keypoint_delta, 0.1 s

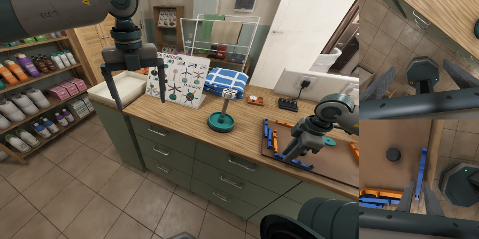R 457 500 315, 0 100 0, -46 0 -89, 27. L -125 255 368, 0 100 0, 96 0 30, 128. Base. Camera 540, 0 67 74, 100 0 0

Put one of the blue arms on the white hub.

R500515499500500501500500501 L500500500 B500500500
